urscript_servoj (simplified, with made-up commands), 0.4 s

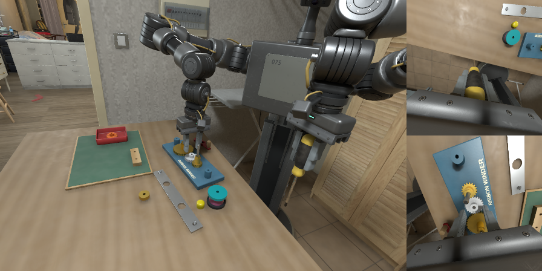R joints 107 30 -113 122 -71 5 -64, 445 -209 76, 0 -1 -100, 90 -44 0, 38. L joints 123 18 -113 100 -73 29 139, 521 146 224, 0 0 -100, -52 -85 0, 29. Torso joints 707. Base. Camera 958 156 462, -75 -47 -47, -56 82 8
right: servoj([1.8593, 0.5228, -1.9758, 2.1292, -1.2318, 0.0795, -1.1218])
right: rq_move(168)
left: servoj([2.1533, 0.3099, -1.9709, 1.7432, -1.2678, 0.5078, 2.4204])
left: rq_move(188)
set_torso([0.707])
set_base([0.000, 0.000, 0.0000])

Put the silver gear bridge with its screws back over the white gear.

right: servoj([2.0409, 0.4905, -1.9939, 2.0595, -1.2180, 0.2765, -1.1609])
right: rq_move(154)
left: servoj([2.1535, 0.3068, -1.9728, 1.7351, -1.2690, 0.5115, 2.4146])
left: rq_move(254)
set_torso([0.706])
set_base([0.000, 0.000, 0.0006])
